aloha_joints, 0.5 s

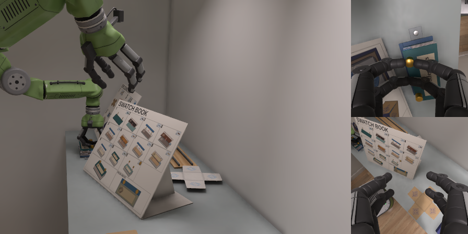R joints 19 -13 96 39 90 -136 82, 553 -200 400, 33 52 -79, 84 -54 0, 63, tips 18 -40 147, 18 40 147, -18 40 147, -18 -40 147. L joints 34 -13 44 57 34 -107 -2, 403 411 32, 0 0 -100, -100 3 0, 10, tips 18 13 130, 18 -14 130, -18 -6 129, -18 6 129. Torso joints 832. Base. Camera 604 -985 496, 10 97 -22, 99 -9 6
[0.588, -0.220, 0.767, 0.994, 0.596, -1.865, -0.029, 0.08, 0.018, 0.013, 0.130, 0.018, -0.014, 0.130, -0.018, -0.006, 0.129, -0.018, 0.006, 0.129, 0.327, -0.234, 1.683, 0.677, 1.568, -2.382, 1.428, 0.50, 0.018, -0.040, 0.147, 0.018, 0.040, 0.147, -0.018, 0.040, 0.147, -0.018, -0.040, 0.147, 0.832, 0.000, 0.000, 0.000]

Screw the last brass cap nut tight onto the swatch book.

[0.573, -0.190, 0.733, 1.003, 0.600, -1.875, -0.382, 0.10, 0.018, 0.014, 0.130, 0.018, -0.015, 0.130, -0.018, -0.007, 0.129, -0.018, 0.007, 0.129, 0.327, -0.234, 1.683, 0.676, 1.568, -2.383, 1.429, 0.51, 0.018, -0.040, 0.147, 0.018, 0.040, 0.147, -0.018, 0.039, 0.146, -0.018, -0.039, 0.147, 0.832, 0.000, 0.000, 0.000]
